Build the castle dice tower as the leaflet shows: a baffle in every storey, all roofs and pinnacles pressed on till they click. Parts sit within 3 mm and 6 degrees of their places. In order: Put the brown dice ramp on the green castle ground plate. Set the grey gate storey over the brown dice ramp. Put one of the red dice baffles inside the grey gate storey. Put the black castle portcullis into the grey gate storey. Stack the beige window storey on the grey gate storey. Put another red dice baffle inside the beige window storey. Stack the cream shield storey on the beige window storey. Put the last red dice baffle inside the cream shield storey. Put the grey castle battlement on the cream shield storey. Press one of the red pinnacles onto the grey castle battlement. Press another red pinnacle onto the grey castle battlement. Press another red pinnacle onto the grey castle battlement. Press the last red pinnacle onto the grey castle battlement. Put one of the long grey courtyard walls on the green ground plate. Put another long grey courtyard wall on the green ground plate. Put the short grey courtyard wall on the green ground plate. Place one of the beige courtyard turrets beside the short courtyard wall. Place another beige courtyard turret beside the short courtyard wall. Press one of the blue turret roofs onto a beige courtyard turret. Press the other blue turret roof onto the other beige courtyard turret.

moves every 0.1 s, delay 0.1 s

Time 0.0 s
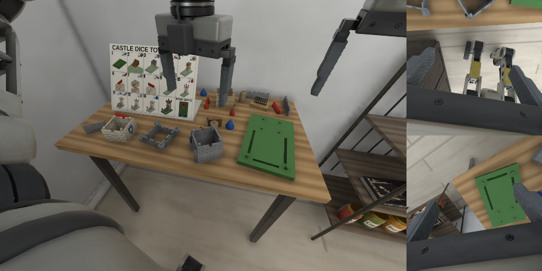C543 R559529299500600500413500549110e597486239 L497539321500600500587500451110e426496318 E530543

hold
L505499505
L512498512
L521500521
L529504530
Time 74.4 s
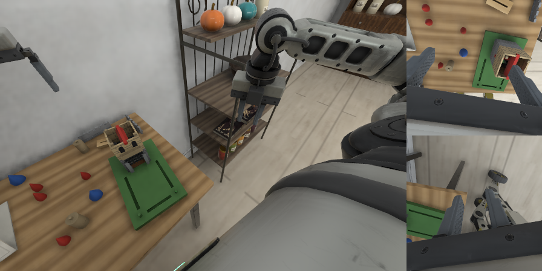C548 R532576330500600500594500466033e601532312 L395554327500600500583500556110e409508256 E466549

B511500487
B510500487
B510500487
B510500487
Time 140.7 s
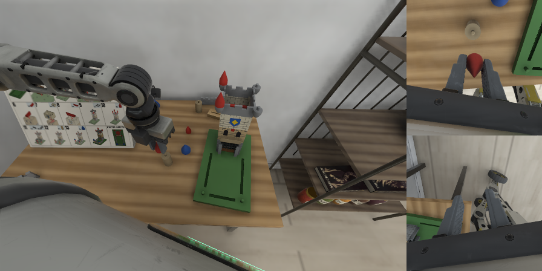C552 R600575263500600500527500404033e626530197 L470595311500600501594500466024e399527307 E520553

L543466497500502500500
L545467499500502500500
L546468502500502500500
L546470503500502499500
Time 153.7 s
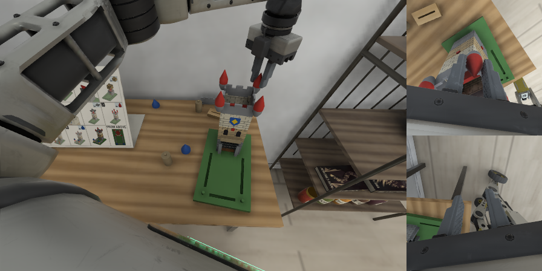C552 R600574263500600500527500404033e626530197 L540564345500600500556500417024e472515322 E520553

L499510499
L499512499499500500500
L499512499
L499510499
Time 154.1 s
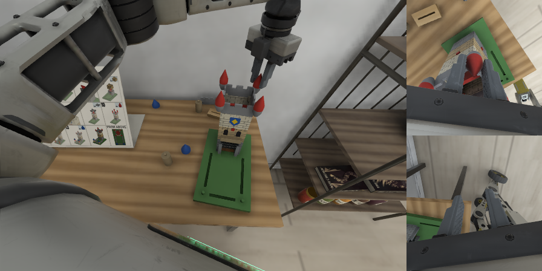C552 R600574263500600500527500404033e626530197 L540565346501600501556500417024e471515322 E520553

L499506500
L499501500
L500498500
L500496500
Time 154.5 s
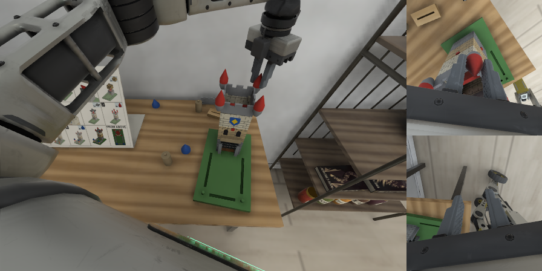C552 R600574263500600500527500404033e626530197 L540565345501600500556500417024e471516322 E520553

hold
hold
hold
L500501500
L500503500500500500514
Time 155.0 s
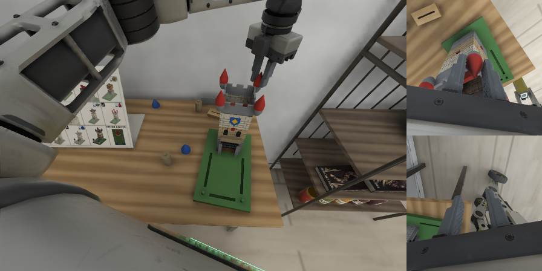C552 R600574263500600500527500404033e626530197 L540564345501600500556500417024e472515322 E520553

L500503500
hold
hold
L500498500
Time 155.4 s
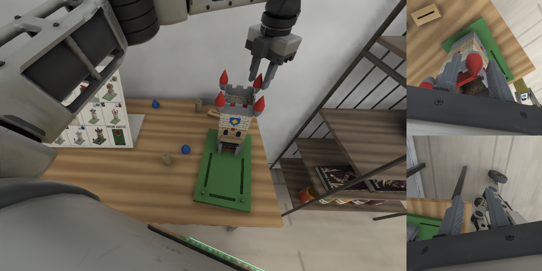C552 R600574263500600500527500404033e626530197 L540565345501600500556500417038e472516322 E520553

L500488500
L499476498
L496464490e496480497
L493458481e491474496
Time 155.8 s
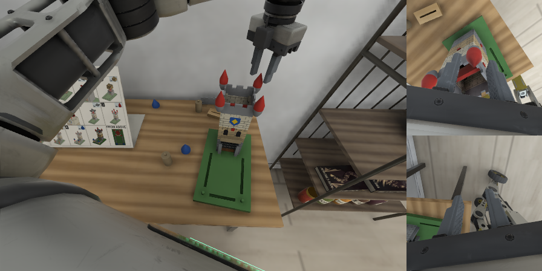C552 R600574263500600500527500404033e626530197 L540558344501600500556500417038e472513321 E520553

L490456475
L489460472
L490475475
L492490481500500501500
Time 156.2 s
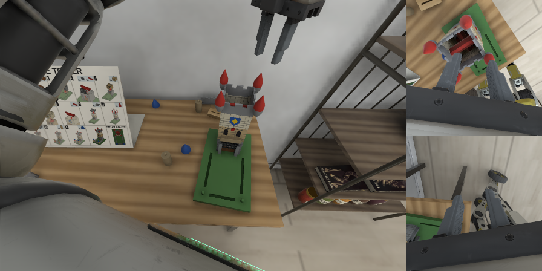C552 R600574263500600500527500404033e626530197 L536540334501600501556500417038e467503320 E520553

L496498490
hold
hold
hold
B499500496
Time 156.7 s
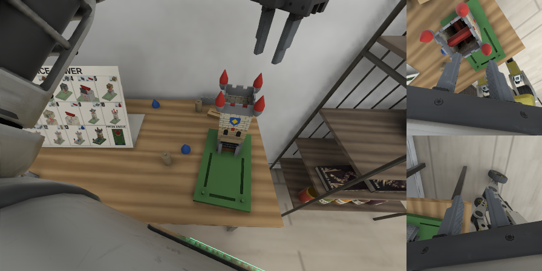C552 R600574263500600500527500404033e626530197 L534538330500600500556500417038e465501320 E520553

B497500483
B495500466
R501500498 B492500450
L502500499 B490501440
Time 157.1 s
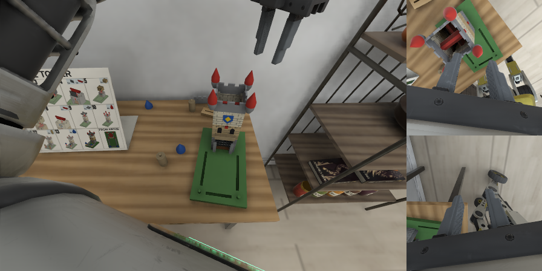C552 R600574263500600500527500404033e627530200 L534539330500600500556500417038e463501320 E520553

B489501435
B490501437
B491500445
B493500459
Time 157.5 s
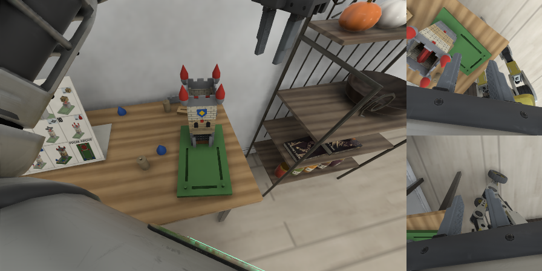C552 R600574263500600500527500404033e627530200 L534539330500600500556500417038e463501320 E520553

B496500475
L499500501
R499500502 L498500501
hold
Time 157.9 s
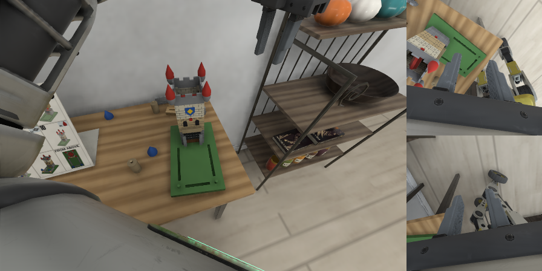C552 R600574263500600500527500404033e626530196 L534539330500600500556500417038e465501320 E520553

hold
hold
L498503511500500500497
L496507523501501500500
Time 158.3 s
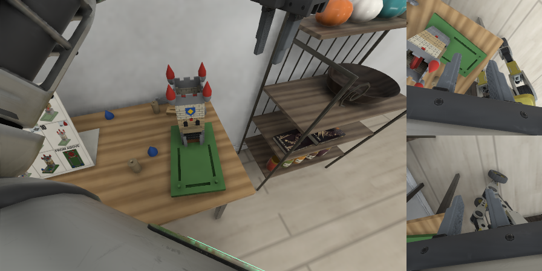C552 R600574263500600500527500404033e626530197 L534539330500600500556500417038e465501320 E520553

L493515534502502500500
L490521541504504499500
L486525544504504499500
L483527544505504499500
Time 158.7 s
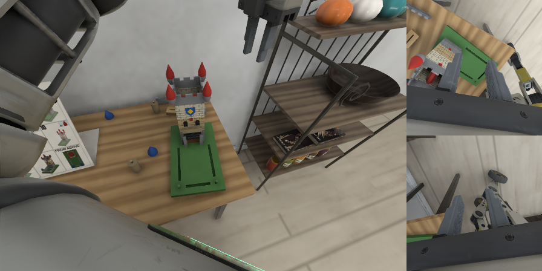C552 R600574263500600500527500404033e626530197 L530546346501600504553503415035e463506322 E520553

L481528543505505499500
L480528541505505498500e487513506
L478529539505504498500e483511504
L475529537505504499500e483514504
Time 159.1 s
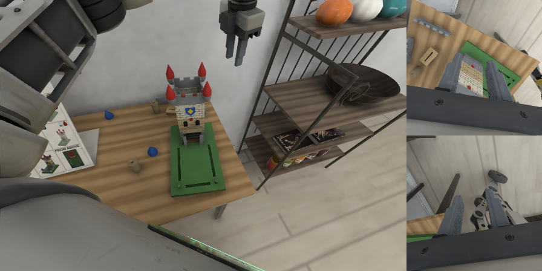C552 R600574263500600500527500404033e626530197 L522558364503599511547508412035e458512324 E520553

L473529536505504499500
L472530534504504498500
L471531532504504498500
L469531530505504498500
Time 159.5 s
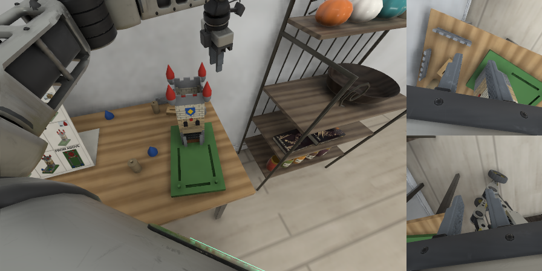C552 R600574263500600500527500404033e626530197 L510571380506598516542512410035e451519326 E520553

L467530528505504498500
L466530527504504498500
L465530524504504498500e482515499
L464531522504503498500e482513498
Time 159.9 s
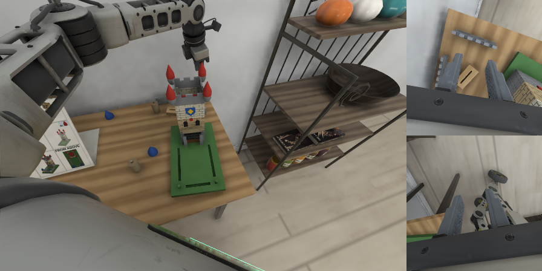C552 R600574263500600500527500404033e626530197 L496585392510597522537517408035e443527326 E520553

L462530520505503498500
L461531518505504498500
L460530516504504498500
L459530514504503498500
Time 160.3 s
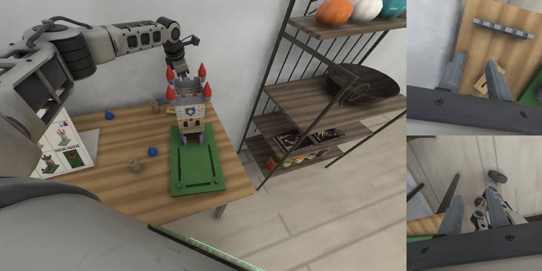C552 R600574263500600500527500404033e626530197 L479598400515595528532522408035e434534325 E520553

L460530511504503498500
L462530508503503498500
L470526505502502499500
L479520503
